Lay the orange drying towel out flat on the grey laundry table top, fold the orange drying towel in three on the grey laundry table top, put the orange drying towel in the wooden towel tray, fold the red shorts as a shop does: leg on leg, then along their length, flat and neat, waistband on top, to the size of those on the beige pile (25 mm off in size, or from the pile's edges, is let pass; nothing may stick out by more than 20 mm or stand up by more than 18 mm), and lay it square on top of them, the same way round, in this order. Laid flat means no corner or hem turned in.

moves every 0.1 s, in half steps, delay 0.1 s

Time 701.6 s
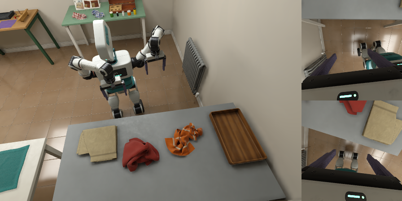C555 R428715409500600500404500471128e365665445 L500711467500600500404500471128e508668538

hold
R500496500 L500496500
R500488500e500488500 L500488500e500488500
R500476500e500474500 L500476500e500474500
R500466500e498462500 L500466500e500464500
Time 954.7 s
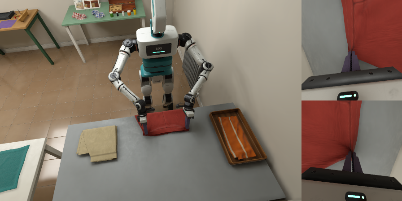C555 R479782365511588454510453412006e421707448 L562783376501588453487547587003e601707469

hold
hold
hold
hold
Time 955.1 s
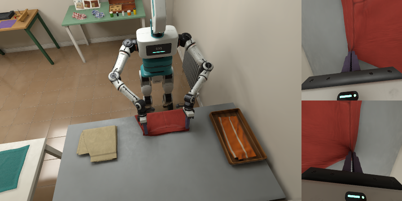C555 R479782365511588454510453412006e421707448 L562783376501588453487547587003e601707469

hold
hold
hold
hold
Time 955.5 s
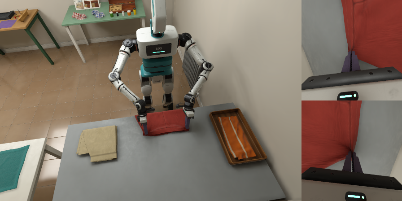C555 R479782365511588454510453412006e421707448 L562783376501588453487547587003e601707469

hold
hold
hold
hold
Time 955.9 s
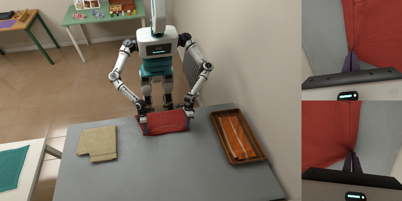C555 R479782365511588454510453412006e421707448 L562783376501588453487547587003e601707469

hold
B505500500
B515500500
B528500500
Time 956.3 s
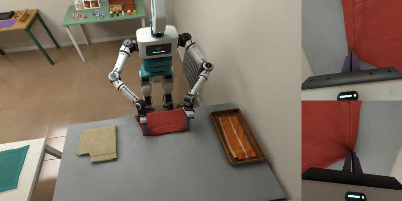C555 R480782364511588453510452413006e421707448 L562782375501588453487547587003e602707468

B539500500
B548500500
B556500500
B561500501
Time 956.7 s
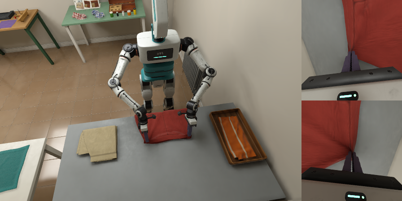C555 R482782342511588454510453413006e423707426 L565782353501588453487547587003e604707446

B563500501
B563500500
B561500500
B556500500
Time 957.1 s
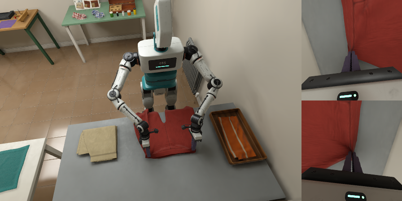C555 R486782314511588454510453412005e427707398 L569783325501588453487547587003e608707419

B548500500
B539500500
B529500500
B517500500
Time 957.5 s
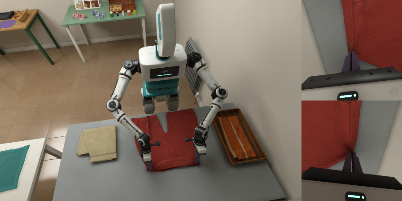C555 R488782298511588454510453412005e429707383 L571783309501588453487547587003e610707404

hold
hold
hold
hold
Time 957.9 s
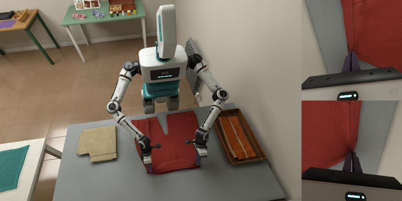C555 R488782295511588453510452413005e429707379 L571782306501588453487547587003e610707400

hold
hold
hold
R500504500508500503500 L500504500508500499500
R500508500515500506500 L500506500516500498500
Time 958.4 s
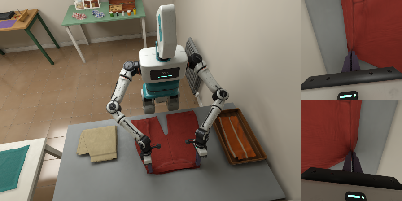C555 R488783295511588454510453412005e431707378 L571783306501589453487546588003e609707399

R500508502517500508500 L500506500519500496500
R500508502517502508500 L500508502519498496500
R500508502519502507500 L500506502519498496500
R500508502517500506510 L500506502516500498510
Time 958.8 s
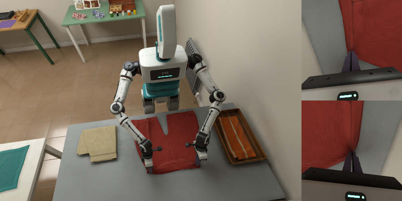C555 R488784295506594466512466407005e440706376 L571784306503594466487534593003e600706395

R500504498510500503504 L500504498510500499506
R501502496504500502511 L501502494504500501513
R501500494 L501498492
R501500492500500500519 L501498492500500500515
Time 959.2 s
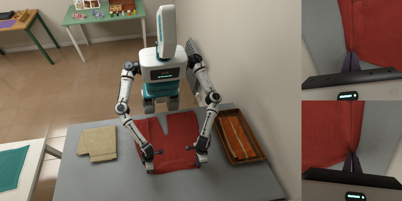C555 R488785295504596473513472405005e445705375 L571785306503596473488528595009e596706393

R501498490 L501498492
R501498490500500500508 L501498492500500500508
R501496490 L501498492
R501498492500500500508 L501498492500500500508
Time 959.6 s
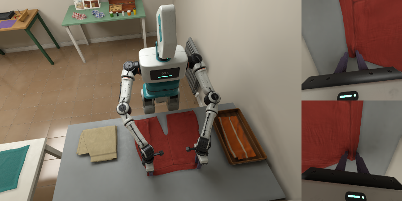C555 R489785293504596473513473405032e449705374 L571784304503596473488527595032e593705392

R503498492 L501498492
R503496494 L499496494
R500480498496500499500 L500480498496500498500
R498464502 L500464502
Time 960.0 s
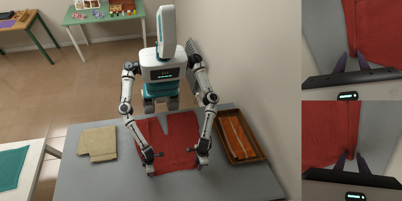C555 R489783292504596473513473405040e449704374 L571783303503596473488527595040e593704392

R497458506496500499500 L501458506496500499500
R498458512496500499500 L501460510496500501500
R487464539501500496500 L504464535499500506500
R477468568507498491500e411484517 L504468561505500511500e577484528
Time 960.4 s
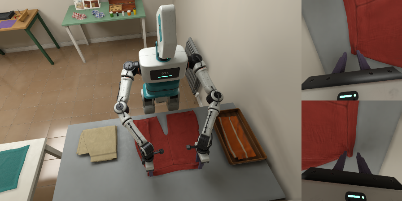C555 R489776293504595470513470406040e443702374 L572776304504595470488531594040e599702393

R471472581511498489500 L508472576509502511500
R471472583513498490500 L508472578510502513500
R471474585513498490500 L506472577510502513500
R473474585513498490500 L506474577510502513500
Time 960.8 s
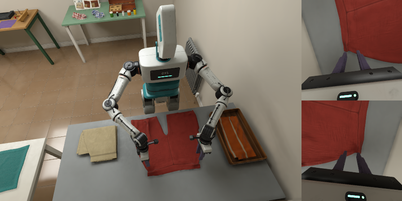C555 R483769309511596476512474404040e423699379 L573769319496596473486526596040e615699400

R471474585513498490500 L506474577508502513500
R474476577511498489500 L507476571508502513500
R484486548e465492524 L504486545
R496496518e489490507 L500496516
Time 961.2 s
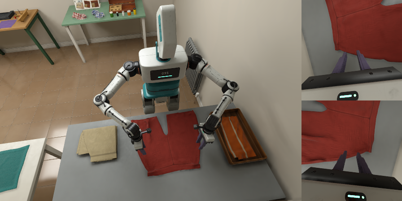C555 R477762328519597483511481402040e407697389 L575762336486597479485519597040e629698411

hold
hold
R500500500502500500500
hold
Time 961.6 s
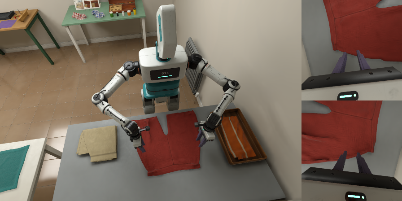C555 R476762329519597484511482402040e407696389 L575762337485597480485518597040e628698411

L500500500
L500498502
hold
hold
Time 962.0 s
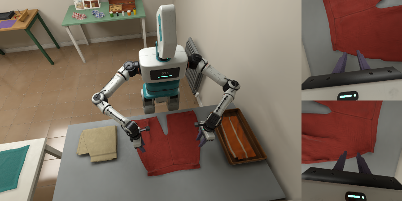C555 R476762329519597485511483402040e407696388 L574762337485597480486518597040e629698411

hold
R508512467499500504490 L498512469501500496490
R519524432499500508480 L494524439501500490480
R525532416498500512500 L493532427502500488500
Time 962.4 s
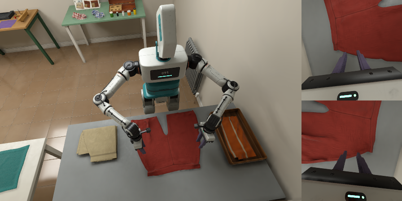C555 R478765322516597485512483402040e413697384 L574764331489597481486518597037e623698406

R523530418496502512470 L495530429500498488473
R522526420495502511500 L495528431500498488500e425500452
R520526420495502511489 L493528431500498488490e419496455
R520526424495502511500 L494526435497498490500
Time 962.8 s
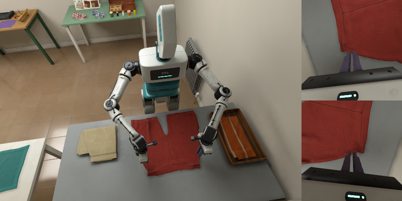C555 R483770306509598483512482402000e428699377 L573770317496598482487518598000e611699398

R519522432495500509500 L495522441497500490500
R515522447497500508500 L498522455499500492500
R506526472 L499528478
R501532492 L501534494
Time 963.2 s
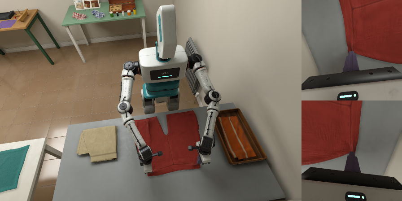C555 R486776294503598483513482402000e450700373 L572775306502598482487518598000e593699391

R498532498 L500534498
R500534500 L500532500
R500534500 L500534500
R500526498498500500510 L502526498498500500510
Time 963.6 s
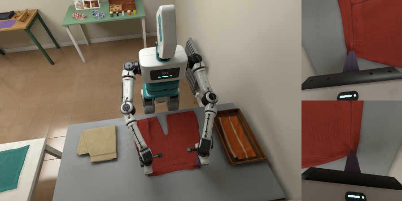C555 R486783294503598482513482403000e454703374 L572783306502598481487519597000e589703390

R501512494498500500509 L501512494498500500509
R501502492500500500515 L501502492500500500515
R503498490 L499500492
R501498490500500500515 L501498492500500500513
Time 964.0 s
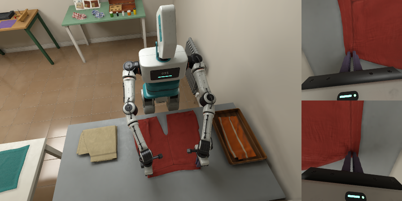C555 R486785292503598481513481403008e460704374 L572785305502598481487519597008e585704390

R501498492 L501498492
R501500494 L501498492
hold
hold
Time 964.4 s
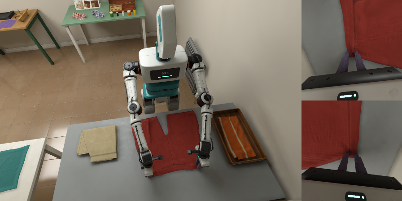C555 R487785291503598481513481403023e466703375 L572785304502598481487519597023e581704389

hold
hold
Re506506503
hold
hold
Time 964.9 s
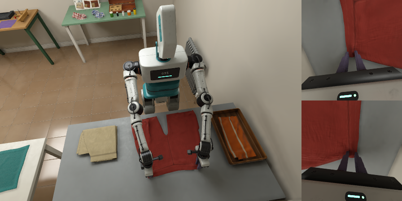C555 R487785291503598481513481403023e466703375 L572785303502598481487519597023e581704389

hold
R500500500500500500507 L500500498500500500507
R500498498 L501500496
R499494496 L499494494
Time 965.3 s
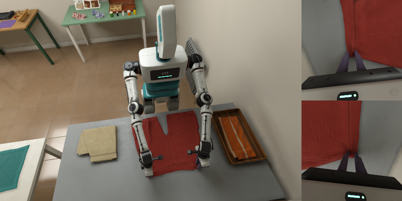C555 R486785291503598481513481403023e467704375 L572785303502598481487519597024e579703389

R501478496e498498502 L501478496
R502460498e474512499 L500460500
R498450500e460516499 L504452502
R496456501 L499458504
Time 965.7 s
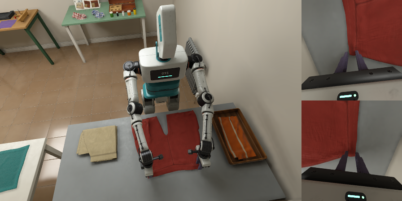C555 R487779290503598481513481403030e465704375 L572779303502598481488519597030e581701389

R500478502 L499476504
R502494500
L500500500
R500500500
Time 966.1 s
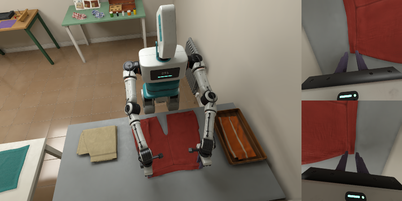C555 R487775291503598481513481403030e461705375 L572775303502598481487519597030e586699389

hold
hold
R493496519500500498508 L486498518502500500508
R485494540502500496500 L471494537502500502500
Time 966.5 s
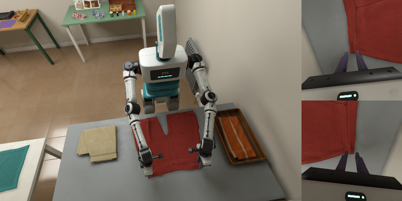C555 R487774291503598481513481403030e461705375 L572774304502598481487519597030e586699389

R479494550504500497516 L466492546501500504516
R480490558504500497500 L459490555503500506500e553498515
R474488573505500495508 L449488566505500509510e550496517
R469488583507500493500 L442486573505500509500e542500516
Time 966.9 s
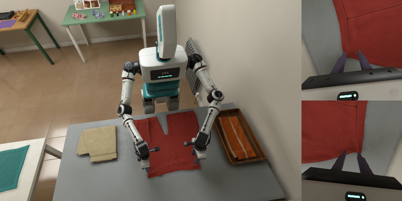C555 R482773303506598483513482402054e446716379 L563773315499598482487517598054e598700392

R469488583507498493508 L440486577505502509508e534504514
R471488583509498493500 L440486577505502509500e528502514
R469488583509500493508 L440486577505500509508e523500511
R469486583507500493500 L438486577505500509500
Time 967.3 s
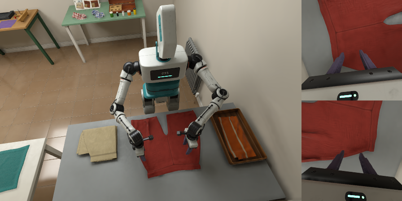C555 R476770321511599487512486402070e429725387 L550769331493599485486514598070e606700396

R469486583507498493500e436508542 L440488577505502509500
R474494579509498493500e434498540 L438494573505502509500
R478504576509500495500e434490540 L433504568505502507500
R478512574509500495500e440488543 L429510566505502507500
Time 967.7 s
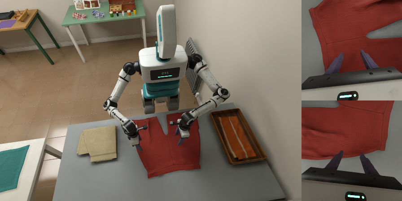C555 R470768338516598491512489401070e415727397 L537768348487598487486511598070e609701397

R479512572507498495503 L429512566505500507503
R481512572507498495500 L429512566505500507500
R481512572507500495500 L429512566505502507500
R481512572507500495500 L429510564505502507500
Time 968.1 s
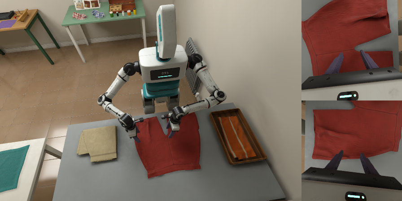C555 R464770356520598496512493401073e400725410 L519770364482598491487506599070e602706395

R481512572507500495500 L429512564505500507504
R481512572507498495500 L429512566503500504500
R479510570507498495500 L429512566503500504505
R479510570507500495500 L429510566505502507500
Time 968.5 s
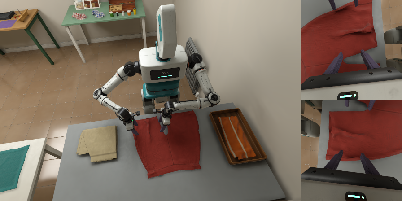C555 R461773370523597500513497401073e393722419 L505773376479597494486503599075e595709394

R481512572507500495503 L431510564505502507500
R485518553 L449518548503500506500
R493526523 L477528519
R499532504 L498534502
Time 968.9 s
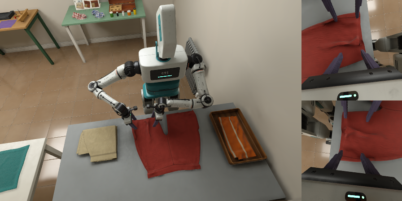C555 R457776383525597502513499401075e384713430 L493776388474597497487500599075e586714394

R500534498 L500534498
R500534500 L500534500e499510504
R500534500 L500534500e500506502
R496524499 L502524500e499508504
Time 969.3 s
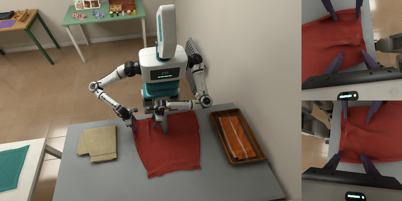C555 R457784383525597503513500401076e385716432 L493785388474597497487500599075e585718395

R490510497 L502512500
R488502498500500500497
R488500496
R486500496
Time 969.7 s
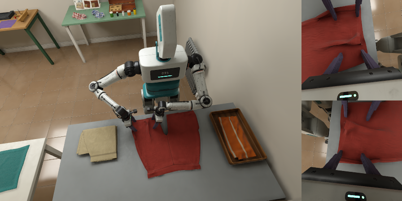C555 R455786383526597503513500401076e384715433 L493786388474596497487500599075e586719395

R486500496500500500509
R486500498
R486502498
R486502496
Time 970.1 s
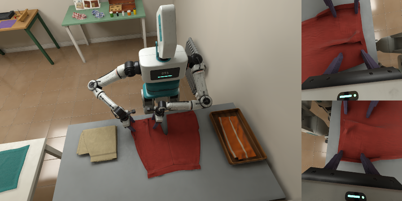C555 R452786382526597503513500401073e383713433 L493786388474596497487500599075e586719395

R486500496
R486500496
R488500498
R488500498
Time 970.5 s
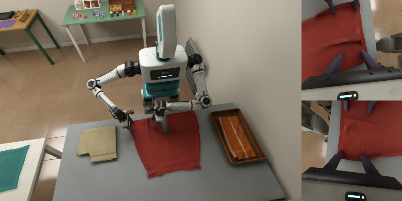C555 R449786381526597503513500401075e382709434 L493786388474596497487500599075e586719395

R486500496
R490500497
hold
hold
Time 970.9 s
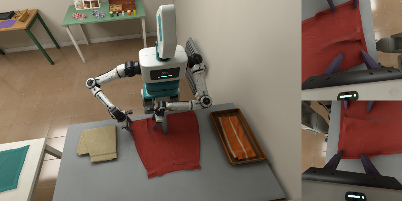C555 R447786381526597503513500401075e381708434 L493786388474596497487500599075e586719395

L500498500
L498486500
L496472499
L496464499
L492466501500500500497
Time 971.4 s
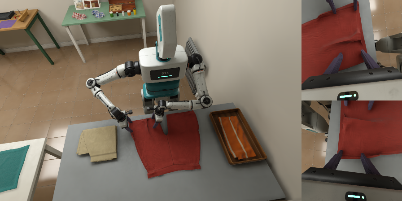C555 R447786381526597503513500401075e381708434 L493782388474597497487500599075e585717395

L464480497499500504500
L434494496499500508493
L420500494499500510500
L418500492498500512497
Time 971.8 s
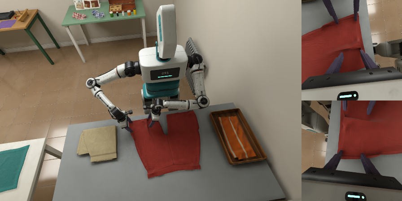C555 R447786381526597503513500401075e381708434 L481778387470595496487500599068e576717394

L420500492498500512500
L426502495497500510500
L452512496497500506500
L482524498
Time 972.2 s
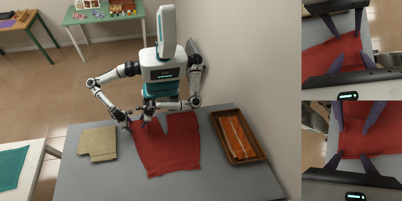C555 R447786381526597503513500401075e381708434 L467779386464593495487500599065e567718394

L498530500500500502500
L502530500
L512518502
L524506503e527500497
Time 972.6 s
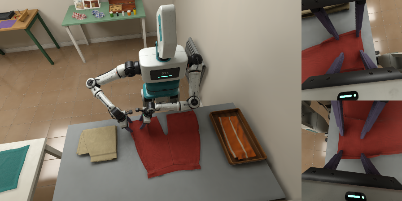C555 R447786381526597503513500401075e381708434 L466785386463593495487500599065e566721396

L530500506e531496496
L530500506
L530500504
L530500504
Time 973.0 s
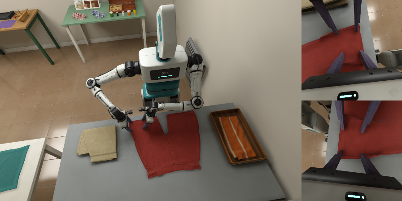C555 R447786381526597503513500401075e381708434 L472785387463593495487500599065e571721396

L530500506
L530500506
L530502504
L530502504
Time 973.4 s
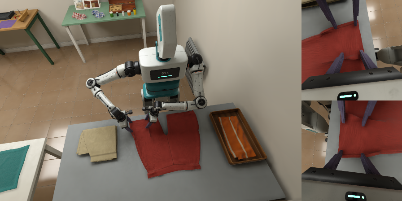C555 R447786381526597503513500401075e381708434 L479785388463593495487500599065e578721396

L530500506
L530500506
L530500504
L530500504
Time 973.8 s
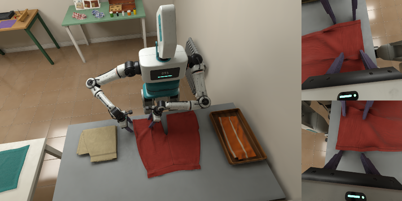C555 R447786381526597503513500401075e381708434 L485785389463593495487500599065e585722397

L530500506
L530500506
L530502504
L530502504
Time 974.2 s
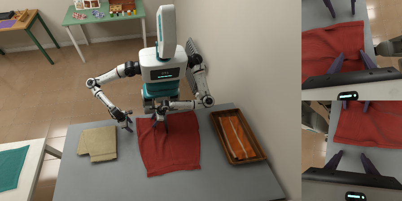C555 R447786381526597503513500401075e381708434 L492785390463593495487500599065e591721398

L530500506
L530500506
L530500504
L530500506
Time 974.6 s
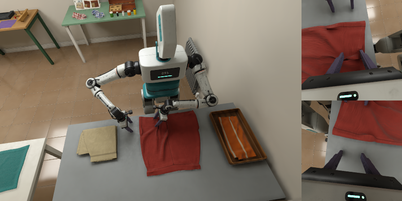C555 R447786381526597503513500401075e381708434 L498785391463593495487500599065e598721400

L528500506e528490506
L530496506
L530474506501500494500
R500500500 L527452508502500486500
